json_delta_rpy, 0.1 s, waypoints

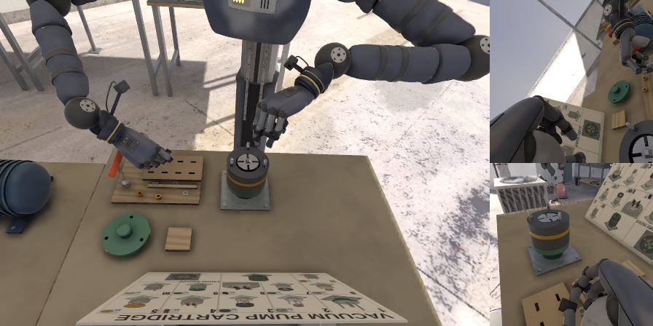R 412 -152 935, -50 29 -81, 49 87 0, 4, tips 18 33 107, 19 59 108, 7 45 64, -10 42 58, -22 41 52. L 433 112 1081, 43 -10 -90, -60 71 -37, 8, tips 15 -30 125, 16 -63 125, 6 -44 75, -10 -40 66, -21 -39 60. Base. Camera 864 145 1490, -65 -11 -75, -23 97 6

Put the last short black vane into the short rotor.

{"right": {"position": {"x": -12.7, "y": 11.9, "z": 14.6}, "rotation": {"roll": 5.0, "pitch": 8.4, "yaw": -15.5}, "grip": 0.01, "thumb": {"thumb_x": 0.0, "thumb_y": 2.0, "thumb_z": -1.5}, "index": {"index_x": 0.3, "index_y": -3.9, "index_z": -2.0}, "middle": {"middle_x": 0.0, "middle_y": 0.0, "middle_z": -0.1}, "ring": {"ring_x": -0.1, "ring_y": -0.6, "ring_z": 0.3}, "little": {"little_x": 0.3, "little_y": 0.0, "little_z": -0.2}}, "left": {"position": {"x": -44.0, "y": -93.0, "z": -21.0}, "rotation": {"roll": -2.7, "pitch": -8.5, "yaw": -6.9}, "thumb": {"thumb_x": -0.1, "thumb_y": 0.1, "thumb_z": 0.0}, "index": {"index_x": -0.2, "index_y": -0.3, "index_z": 0.0}, "ring": {"ring_x": 0.0, "ring_y": -0.3, "ring_z": 0.3}, "little": {"little_x": 0.3, "little_y": 0.0, "little_z": 0.1}}}
